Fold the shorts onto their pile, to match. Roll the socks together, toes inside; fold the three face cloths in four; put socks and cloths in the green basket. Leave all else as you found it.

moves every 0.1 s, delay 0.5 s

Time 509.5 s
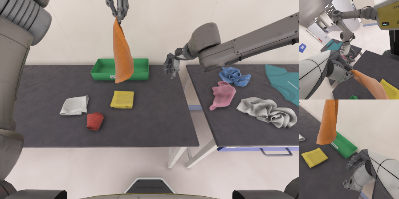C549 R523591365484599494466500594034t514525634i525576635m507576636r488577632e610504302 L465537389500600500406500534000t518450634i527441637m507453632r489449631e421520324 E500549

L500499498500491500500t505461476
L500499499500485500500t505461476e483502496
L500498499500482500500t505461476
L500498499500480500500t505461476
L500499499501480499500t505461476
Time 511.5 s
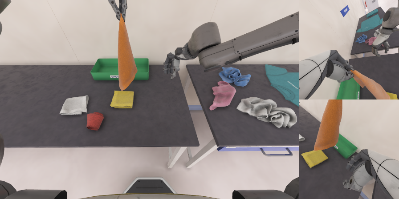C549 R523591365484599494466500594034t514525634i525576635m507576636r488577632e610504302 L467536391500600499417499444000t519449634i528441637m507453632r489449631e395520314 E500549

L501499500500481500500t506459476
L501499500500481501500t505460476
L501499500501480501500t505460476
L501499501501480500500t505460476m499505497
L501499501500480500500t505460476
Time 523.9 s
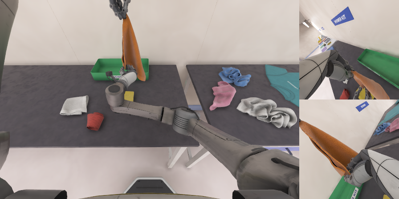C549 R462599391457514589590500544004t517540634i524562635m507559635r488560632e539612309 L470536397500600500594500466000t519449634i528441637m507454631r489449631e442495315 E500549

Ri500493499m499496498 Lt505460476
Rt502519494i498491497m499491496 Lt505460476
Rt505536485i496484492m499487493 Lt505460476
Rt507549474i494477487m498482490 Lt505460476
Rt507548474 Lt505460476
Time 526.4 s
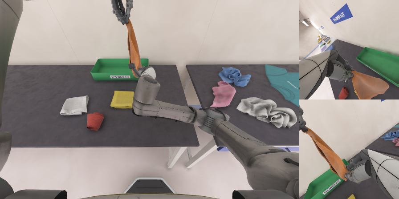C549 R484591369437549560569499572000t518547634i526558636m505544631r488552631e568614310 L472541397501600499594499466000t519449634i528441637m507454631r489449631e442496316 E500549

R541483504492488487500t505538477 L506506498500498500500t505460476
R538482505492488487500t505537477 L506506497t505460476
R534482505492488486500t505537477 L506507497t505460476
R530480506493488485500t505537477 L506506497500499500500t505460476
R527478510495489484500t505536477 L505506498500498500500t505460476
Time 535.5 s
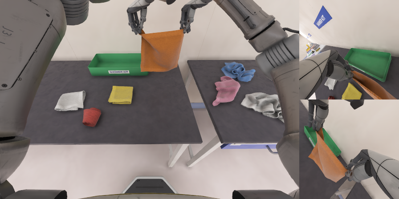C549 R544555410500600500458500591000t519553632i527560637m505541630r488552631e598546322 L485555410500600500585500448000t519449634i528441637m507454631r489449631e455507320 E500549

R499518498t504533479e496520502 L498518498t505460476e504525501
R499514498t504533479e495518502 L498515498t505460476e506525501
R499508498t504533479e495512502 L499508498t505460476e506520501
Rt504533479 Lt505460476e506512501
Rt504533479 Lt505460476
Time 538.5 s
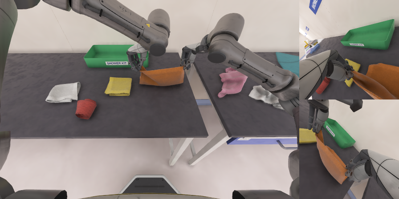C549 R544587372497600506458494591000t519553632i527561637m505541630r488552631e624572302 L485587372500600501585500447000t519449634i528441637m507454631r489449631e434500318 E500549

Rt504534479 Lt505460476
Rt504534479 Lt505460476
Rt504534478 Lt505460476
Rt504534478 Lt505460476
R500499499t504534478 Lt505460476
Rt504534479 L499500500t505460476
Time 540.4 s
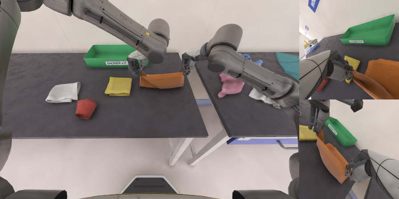C549 R544591369497600506458494590000t519553632i527561637m505541630r488552631e626576299 L485592369500600500585500447000t519449634i528441637m507454631r489449631e435501318 E500549

Rt504534478e502461496 Lt505460476
Rt504534478e499462497 Lt505460476
Rt504534478e498463497 Lt505460476
Rt504534479e495466498 L499500498t505460476
Rt504534479e493464498 Lt505460476
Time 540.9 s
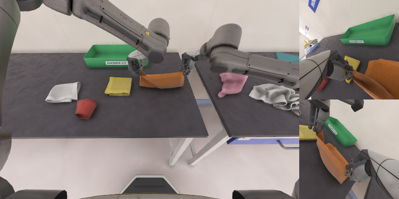C549 R544591369498600506458494590000t519553632i527561637m505541630r488552631e631555297 L485591369500600500585500447000t519449634i528441637m507454631r489449631e435501318 E500549

Rt504534478e493468498 Lt505460476
Rt504534478e494478499 Lt505460476
Rt504534478 Lt505460476
Rt504534478 Lt505460476
Rt504534479 Lt505460476
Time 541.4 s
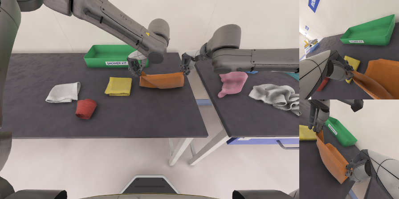C549 R544591369497600506458494590000t519553632i527561637m505541630r488552631e631535295 L485592369500600500585500447000t519449634i528441637m507454631r489449631e435501319 E500549

Rt504534479 Lt505460476
R499499498t504534478 L499500498t505460476
R499503493t504534478 L499504493t505460476
R499508486501500501500t504534478 L499508486t505460476
R499514479t504534478 L499513480t505460476
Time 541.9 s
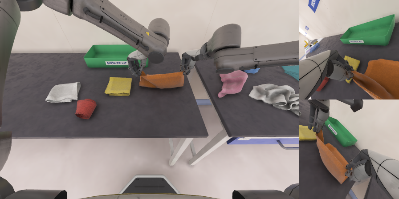C549 R544591369497600506458494590000t519553632i527561637m505541630r488552631e629525294 L485591369500600500585500447000t519449634i528441637m507454631r489449631e435501318 E500549

R499519475501500501500t504534478 L499518475t505460476
R499521474501500500500t504534478 L499521474t505460476
R499522474501500500500t504534478 L498521475t505460476
R499522475501500501500t504534478 L498521476499499500500t505460476
R499523475501500501500t504534478 L499522476t505460476
R499524476t504534478e505517497 L500523477t505460476e508510506
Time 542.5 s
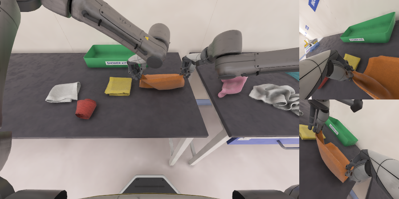C549 R544594364496600507458492590000t519553632i527561637m505541630r488552631e631528292 L485595364500600500585500447000t519449634i528441637m507454631r489449631e435501319 E500549

R499524477501500500500t504534478e504517498 L499523478t505460476e508510505
R498523479t504534478 L499521480t505460476
R499521482t504534478 L499520482t505460476
R499517486t504534478 L500517486t505460476e494527512
R499512490t504534478 L499512490t505460476e481540515
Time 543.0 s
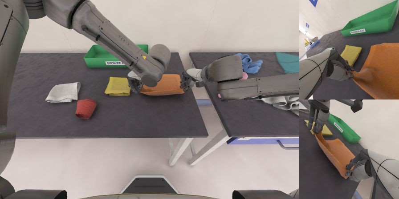C549 R544606351496600509458490590000t519553632i527561637m505541630r488552631e636537289 L485606352500600500585500448000t519449634i528441637m507454631r489449631e436505321 E500549

R498507495t504534478 L498507495t505460476e482532511
Rt504534478 L498502498t505460476e493514504
Rt504534478 Lt505460476e499503501
R500500498t504534478 Lt505460476
Rt504534478 Lt505460476
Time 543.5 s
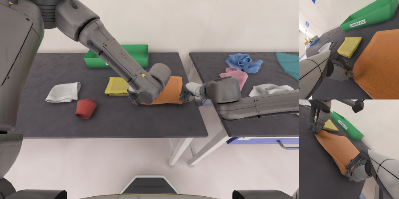C549 R543617342496599510459489590000t519553632i527561637m505541630r488552631e638546288 L485616343500600500585500448000t519449634i528441637m507454631r489449631e438512324 E500549

Rt504534479 Lt505460476
Rt503526485i494476489m500503501r500503501 Lt504468482i492524489m499500499r500496501
R500500498498499499500t499501497i497494496m501517504r500514502 L498499499500501500500t499494495i497503498m500487503r500491500
R501500497497499499500t495476502i499511498m501529505r500523501 Lt496519500i498486500m501478504r500479501
R501499497496500498500t495471503i499515499m501530505 L497499500t496523501i498482500m501471505r500477501
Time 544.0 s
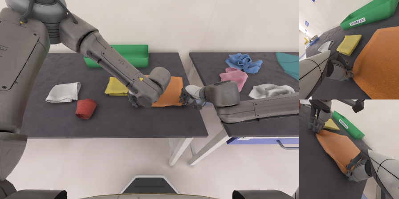C549 R543620341495599510459489590000t519553632i527561637m505541630r488552631e638547288 L485619341500600500585500448000t519449634i528441637m507454631r489449631e433520327 E500549

R500499497495500498500t495469503i498514498r501509499 L496499500t495529501i498479499r500485500
R499499497494500497500t498486500i499509499m500510500r500506499 L495500499t497517500i497487497m499485501r500493499
R500498496494500497500t500497500i500502500m500504500 L493500499501501500500t499506500i497493496m499491500
R501498494494500497500e493486506 L492499499501502500500t500499500i498498497m499494500
R501498493493499496500r500501500e491480508 L491499499500502500500i499501498m500496500
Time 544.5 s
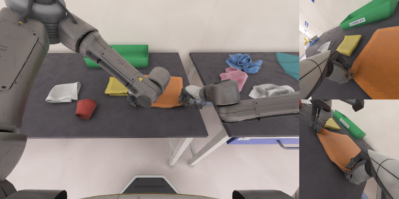C549 R544620340496600507458492590004t517543633i526566636m506561634r488568632e638546288 L485619341500600500585500447002t518456633i527434637m507441633r489435632e433520327 E500549

R501498492492500496500t500501500i500498500e489476509 L491499499500502500500i500503500
R501498492491500496500e490478508 L490499500500503500500i500505501m501498501
R502498491491500495500 L489499500500504500500i500505501m501498501
R502496492492500495500i499497499 L490496499500505500500i500504501m501499501
R502494492493500496500i499497499 L491494499500506500500i500504501
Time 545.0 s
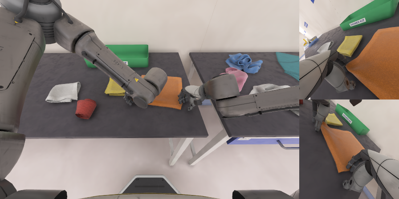C549 R545620338501600496458504591037t514524634i525578636m506576635r488577631e636541290 L482619342500600500584500445041t514476634i524416633m506421635r489423631e431520327 E500549

R501489495494500497500 L492488499500509500500m501499501
R499483497496500498500i500501500 L494483499500511500500i500504501m501500501
R497476503 L496477499500512499500
R495473509 L498473499500513499500
R496479509 L499479499500510500500m500499500
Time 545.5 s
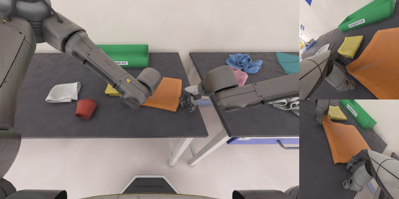C549 R546619334508598483458519589036t514524634i525577636m506577635r488577631e632531293 L478618342500600500581500441038t514476634i524421634m506421635r489423631e425519325 E500549

R498489505 Lm500500499
L500498499500501500500i499502499
L500500499i499502499
hold
R498499503501502500500t499497500i500504501m500504500r500504500 L500499503500503500500t499503500i499497500m500495501r500496500
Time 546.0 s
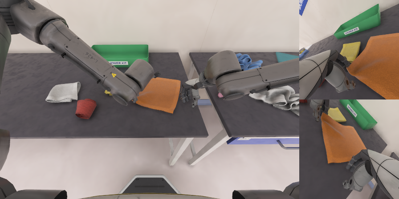C549 R546608335510597477459525588036t514524634i525576635m506577635r488577631e630523292 L475608342500600500566500425036t514476634i525423636m507423636r489423631e417512321 E500549

R497499510503505500500 L503499508500508500500i499496500m500494501
R496498518505508501500i500503500e494501509 L506499515500513500500i500495500m500493501e495501499
R496498524506511501500t500498500 L508498519501517500500t500502500
R496497527507512501500 L509497522501519499500
R495497528508512502500 L509498522500520499500
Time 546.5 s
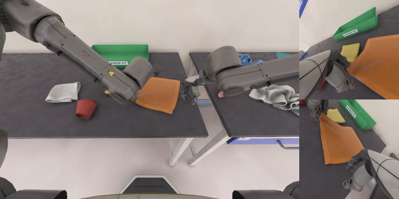C549 R546607336510597477459525588036t514524634i525577635m506577635r488577631e629521292 L476607342500600500564500423035t514476634i525424635m507424635r489423631e416511320 E500549

R495497528508512502500 L509497523500520499500m500499500
R495497528508513501500 L509497523501520499500i500501499
R495498526507512501500 L509497522501519499500i500502499e492504499
R495498524507511501500 L508498520501518499500m501500500
R497497520506509501500 L507497516501515499500
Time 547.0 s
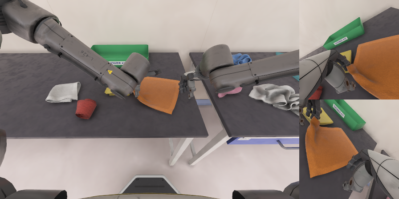C549 R544606347506599485474516595043t514521634i525580635m506581635r488581631e626523296 L480606351500600500541500409045t514479634i525418635m506417636r489419631e413512320 E500549

R497498514505507501500 L504498511500511500500m500501500
R498499508 L502498507500507500500i499502501
hold
R500499500501500500500 L500499500501500499500
hold
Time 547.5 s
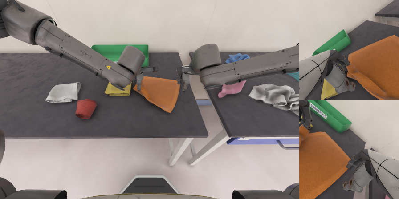C549 R542606361501600495493505600043t514521634i525580635m506581635r488581631e622527303 L484606362500600500511500401045t514479634i525419635m506418635r489419631e409514319 E500549

hold
hold
Lm501500500
L499499497500498500500
L498499494500493500500i500500499
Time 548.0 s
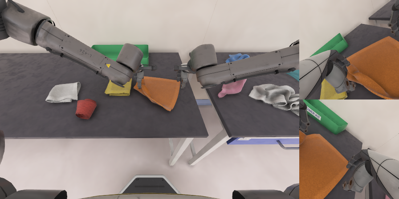C549 R541606365500600500500500600043t514521634i525580635m506581635r488581631e620529305 L485605366500600500500500400043t514479634i524420636m506419635r489419631e407515319 E500549

L496499489500487500500
L494500485500483500500
L494501482500481500500i500499500e514495503
L494501481500480500500m500501500
L494501480500479500500i500499501
L493502478499479501500
L493503477498480500500
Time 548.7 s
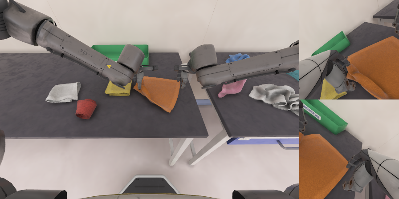C549 R541606365500600500500500600043t514521634i525580635m506581635r488581631e620529305 L485605364500600500510500400043t514479634i525420635m507419635r489419631e408515319 E500549

L493504476498480499500i500498500
L492507475496481497500e507501502
L491512473494481496500
L492516472493482495500
R499499499 L492519473494484495500m499502499
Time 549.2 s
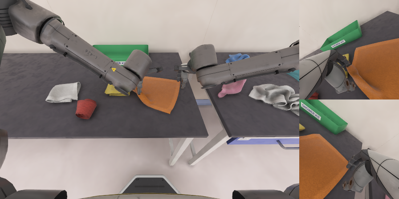C549 R541606365500600500500500600043t514521634i525580635m506581635r488581631e620529305 L481606354501600500544500410043t514479634i525420635m507419635r489419631e414513320 E500549

L493518477495487495500
L494514481496490496500
L496509488497493498500
L498504494
Lm501500501
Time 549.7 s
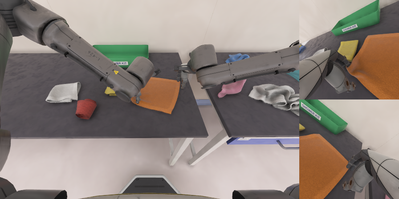C549 R541606365500600500500500600043t514521634i525580635m506581635r488581631e620529305 L478612341508600494571490431044t514479634i525419635m507419635r489419631e416514322 E500549

Lm501499501
Li500501500
hold
Li500487500
L500499499i499482500
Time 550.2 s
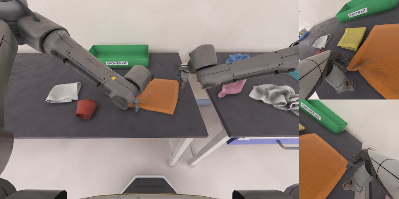C549 R541606365500600500500500600043t514521634i525580635m506581635r488581631e620529305 L476618333515598490581482444043t514479634i525419635m506421635r489419631e414519323 E500549

hold
Li500490500
Li500493500
hold
hold
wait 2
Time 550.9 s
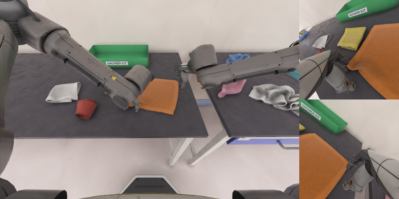C549 R541606365500600500500500600043t514521634i525580635m506581635r488581631e620529305 L476618333514598490581482444052t514479634i524403636m507420636r489419631e414519323 E500549

hold
L489498498500502500500
L480497498500504500500
L478493499501507500500
L482488501501510500500
L489481506501512501500
L494478509502513502500e488484488
L497478510502511502500
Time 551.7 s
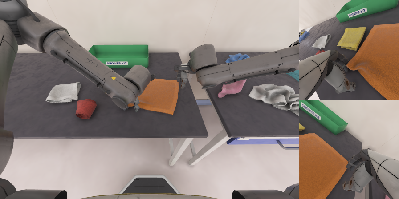C549 R541606365500600500500500600043t514521634i525580635m506581635r488581631e620529305 L475618333514598490580483443055t514479634i524396636m507420636r489419631e412519322 E500549

L499482508501508501500
L499489505
hold
L500499499
L500499499
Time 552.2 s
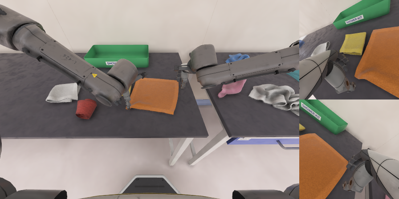C549 R541606365500600500500500600043t514521634i525580635m506581635r488581631e620529305 L467611335511599489569485429055t514479634i524396636m507420636r489419631e402514316 E500549

R499499498 L501499500500501500500i500501500
R496499496500501500500e496497503 L504499508501505500500i500504500
R493499493500502500500 L509500517502509500500i500508500
R490500490500503500500 L513500525503514501500i500510500
R488500489500504500500 L516500529503517501500i500511500
R488501490500504500500 L516501529503519501500i500511500e506507506
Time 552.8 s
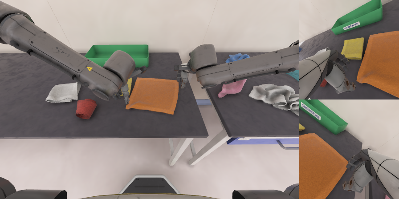C549 R541606365500600500500500600043t514521634i525580635m506581635r488581631e620529305 L467606337509599489564486424055t514479634i524396636m507420636r489419631e400511314 E500549

R488501491500503500500 L514502527504519500500i500511500e502507504
R490502492500503500500 L512502524504520500500t500497500i501500500m500501500
R491503493500503500500 L511502522504520500500t501487498i500503500m500503499
R493505495500504499500 L509503518504519500500t500500499i500503500m500499500
R494506496500504499500 L508505516504519500500t499503500i500506500m500499500
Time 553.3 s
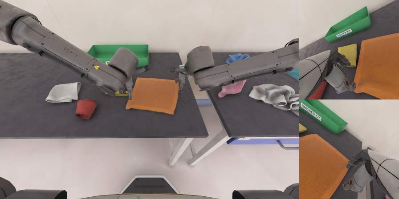C549 R537606362500600500504500600043t514521634i525580635m506581635r488581631e617528307 L472606347506599490549489413050t514479634i524407636m507420636r489419631e402513316 E500549

R495507497500504500500 L506506513504519500500
R496507497500503500500 L504507510504519500500e494511501
R497510498500503500500 L502509507503516500500
R499512499 L501511504502512500500
R500517500 L500517502501507499500
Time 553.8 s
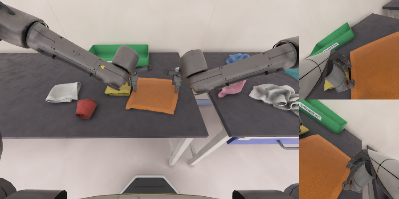C549 R533607359500600500509500600043t514521634i525580635m506581635r488581631e613529311 L478607359502600494519494402039t515473633i525414636m507421635r489419631e402517317 E500549

R500520500e496513505 L500520501
R500514500 L500515500
hold
hold
hold
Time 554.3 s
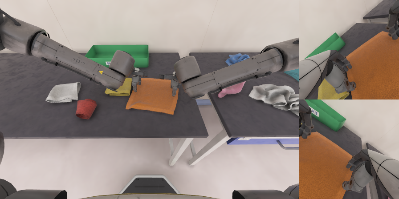C549 R531613358500600500516500599043t514521634i525580635m506581635r488581631e610533314 L480613366499600499487499401043t514479634i525419636m507420635r489419631e399522318 E500549

hold
hold
hold
L500499500
hold
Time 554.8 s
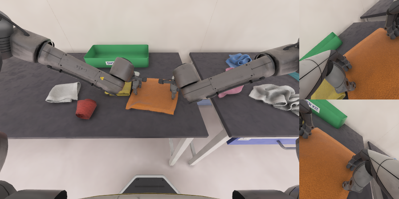C549 R531618358500600500515500599043t514521634i525580635m506581635r488581631e609536315 L480618366500600500484500401043t514479634i525419636m507420635r489419631e399527319 E500549

hold
hold
R500501501 L500501500
R500503502 L500503501501500501500
hold
R499500500
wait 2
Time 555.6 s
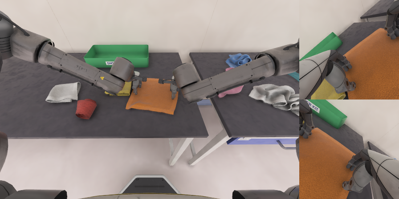C549 R531618358500600500515500599043t514521634i525580635m506581635r488581631e609536315 L480618367500600500484500401043t514479634i525419636m507420635r489419631e399527319 E500549

R500499499
hold
hold
hold
R501499499
hold
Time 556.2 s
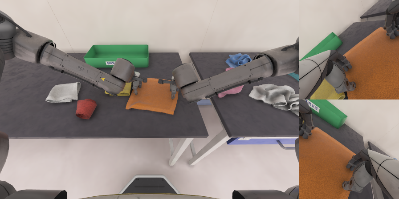C549 R531619359500600500515500599043t514521634i525580635m506581635r488581631e609537316 L480619367499600501484500401043t514479634i525419636m507420635r489419631e399528319 E500549

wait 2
R499500499 L499500499
R499502499 L499501499
R500503499 L500503499
R500503499 L500503499
R500503499 L500503499
R500504499500501500500 L500504499m500499500
hold
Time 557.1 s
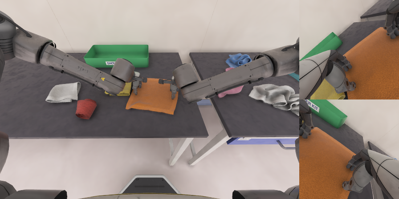C549 R531620359500600500515500599043t514521634i525580635m506581635r488581631e609537316 L480620367499600501484500401043t514479634i525419636m507420635r489419631e399528319 E500549

Ri500501500
L500503499
hold
hold
R500503499t501504500i500497500m500497500r500497500 Lt500497501i500504500m500503501r500504500
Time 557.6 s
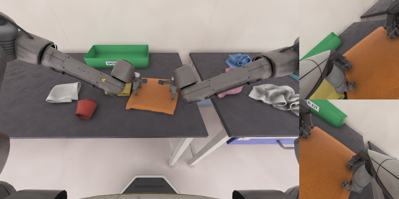C549 R531621360500600500516500599043t514521634i525580635m506581635r488581631e609538316 L480621368500600501484501401043t514479634i525420636m507420635r489419631e399529320 E500549

Rt501506500i500496500m500495500r500495500 Lt501496501i500505500m500504501r500505500
Ri500496500 Lt501495500i500506500m500504500r500505500
Rt501505500i500496500m500496500r500495500 Lt501493500i500506500m500505500r500505500
Rt501505500i500496500m500496500r500495500 Lt501493500i500506500m500505500r500505500
Rt501505500i500496500m500496500r500495500 L499502499t501494500i500506500r500505500
Rt501505499i500496500m500496500r500495500 Lt501493499i500506499m500505500r500505500
R500502499t501506499i500496500m500496500r500495500 L499503499t501493499i500507499m500505500r500505500
Ri500496500m500496500r500495500 Li500506500m500505500r500505500
R500503499t501504500i500496500m500496500r500495500 L500503498m500505500r500505500
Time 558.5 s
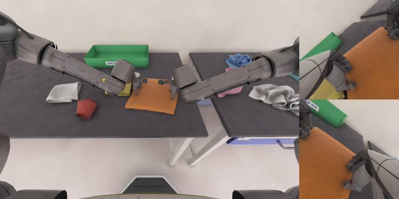C549 R531620360500600500516500599036t514524634i525577635m506576635r488576631e609538317 L480620368500600501484501401035t514476635i525425636m507424635r489425631e399529320 E500549

Ri500495500m500496500r500495500 Lt501496500i500505500m500504500r500505500
Rt501504500i500495500m500496500r500495500 Lt501496500i500506500m500505500r500505500
Rt501505500i500495500m500496500r500495500 L499503499t501496500i500506500m500504500r500505500
Rt500501500i500494500m500496501r500494500 Lt501495500i500506500m500504501r500505500
Ri500493500m500496501r500494500 Lt501495500i500507499m500504500r500505500
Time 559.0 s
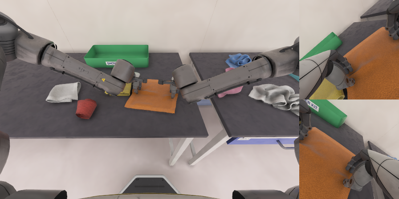C549 R531620360500600500516500599026t515529634i525571635m506571635r489568631e609538316 L480620368500600501484501401019t515468634i525433635m507431635r489433631e399529320 E500549

Ri500493499m500495500r500494500 Lt501495500i500507499m500505500r500506500
Ri500492499m500494500r500494499 Lt501493500i500507499m500505500r500506500
Ri500493500m500495500r500494500 Lt500497499m500503500r500505500
Ri500494500m500495500 Lt502480493i497509496m499506497
Ri500493499m500495500r500497500 L499503498t505464484i494518491m499511494
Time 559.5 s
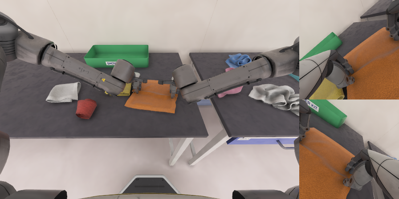C549 R531620360500600501516499599021t515529635i525566636m506567635r489562632e609538316 L480620368500600501484501401009t516464635i525440636m507437635r489440632e399529320 E500549

Ri500494498m500495500 Lt507452475i493524488m499515493
Rm500495500 Lt507454476i493524488
Rm500495500 L499503499t506455476
Rt502519495i497493497m500497498 Lt506455475i493524487
Rt504535488i495485493m499493496 Lt507454475m498516492
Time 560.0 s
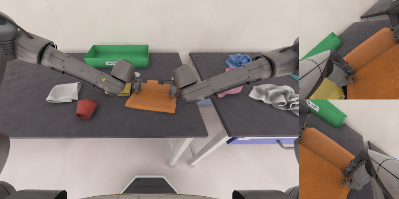C549 R531620360500600500516500599013t515529634i525557636m506559635r489553632e609538316 L480620368499600501484501401004t516464635i526446636m507440636r489448632e399529320 E500549

Rt506546479i493479488m499490493 Lt506454475
Rt505542480i494478488 Lt506455475i493525487
Rt505540480i493477487m500489494 Lt506455475
R501503500t505539480m501489494 Lt506455476
R501504499500500500500t505538480 Lt506455476
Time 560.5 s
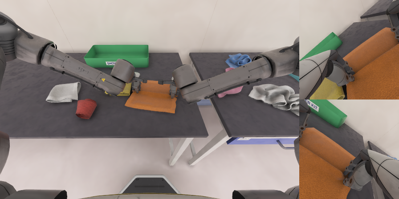C549 R531620360500600500516500599005t515530634i525551635m507552635r489551631e609538316 L480620368499600501484501401001t517461635i525447635m507440636r489448632e399529320 E500549

Rt503529484 Lt506455476
R500503499t503529484m501495498 Lt506455475
Rt503529484 Lt506455475
Rt503529484 Lt506455475
Rt503529483 L499504499t506455475
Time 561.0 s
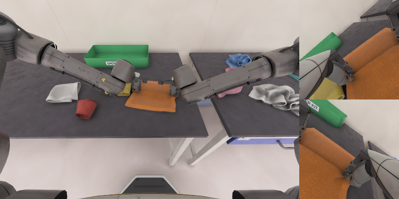C549 R531621360500600500516500599000t518547630i525551635m504546631r489551631e609539316 L480620367500600501484501401000t517460635i525446636m504441636r489448632e399529320 E500549

Rt503529483 Lt506455475
Rt503529483 L499503499t506455475
Rt503529483 Lt506455475
Rt503529483 Lt506455475
Rt503529483 Lt506455475
Rt503529483 Lt506455475
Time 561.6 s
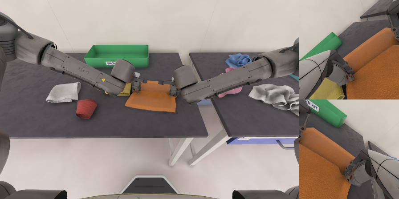C549 R531621360500600500516500599000t519548630i526552635m505544631r489551631e609539316 L480620368500600501484501401000t517460635i525446636m503441636r489448632e399529320 E500549

Rt503529483 Lt506455475
Rt503529483 Lt506455475
Rt503529483 Lt506455475
Rt503529483 Lt506455475
Rt503529483 Lt506455475
Rt503529483 Lt506455475
Rt503529483 Lt506455475
Rt503529483 Lt506455475
Rt503529483 Lt506455475
Rt503529483 Lt506455475
R500498500t502524487i493481490m500498499r500504501 Lt506455475
R500496500t498503498i498498498m501514504r500512502 Lt506455475
R500495500500499500500t495477503i501523502m500534506r499527501 Lt506455475
R500493499t494467504i500533501m500537505r499533501 L499503499t506455475
R500493499i500525501m502528502r500522499 Lt506455475
Ri498515499m502514499r501511498 Lt506455475
Lt506455475
Ri499503499 Lt506455475
Rr500501500 Lt506455475
Lt506455475
